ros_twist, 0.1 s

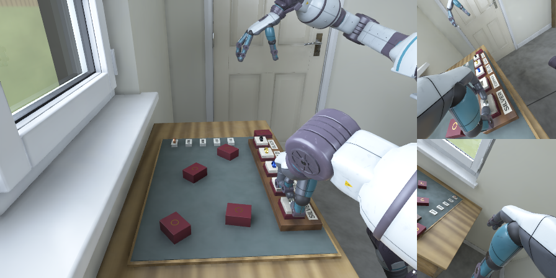R 589 -512 264, 0 0 -100, 100 0 0, 119, tips 21 -14 152, 30 130 154, 6 130 155. L 642 142 51, 1 -5 -100, -2 100 -5, 9, tips 24 -36 134, 27 -76 136, 9 -55 79. Base. Camera 843 619 452, -4 -90 -44, -100 5 -1

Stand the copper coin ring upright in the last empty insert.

right_twist: {linear: {x: 0.000, y: 0.000, z: 0.000}, angular: {x: 0.00, y: 0.00, z: 0.00}}
right_gripper: {position: 0.119}
right_thumb: {thumb_x: 0.000, thumb_y: 0.000, thumb_z: 0.000}
right_index: {index_x: 0.000, index_y: 0.000, index_z: 0.000}
right_middle: {middle_x: 0.000, middle_y: 0.000, middle_z: 0.000}
left_twist: {linear: {x: 0.001, y: -0.006, z: 0.011}, angular: {x: 0.00, y: 0.00, z: 0.00}}
left_gripper: {position: 0.019}
left_thumb: {thumb_x: 0.005, thumb_y: 0.026, thumb_z: 0.005}
left_index: {index_x: -0.001, index_y: -0.025, index_z: -0.001}
left_middle: {middle_x: 0.000, middle_y: 0.002, middle_z: 0.030}
cmd_vel: {linear: {x: 0.000, y: 0.000}, angular: {z: 0.00}}
